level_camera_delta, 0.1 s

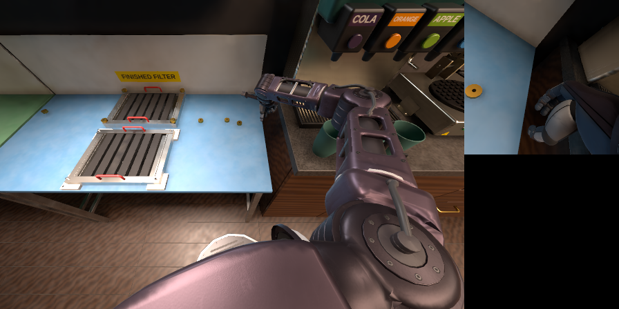R 139 483 532, -1 99 -14, 43 13 89, 25, tips 13 20 104, 20 58 106, 5 58 105, -8 34 55, -18 33 50. Base. Head -20 56. Camera 573, 0 83 56, 100 0 0

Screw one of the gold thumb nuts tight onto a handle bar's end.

R489505504502495500503t500497500i500503500m500503500l501500499 E501500
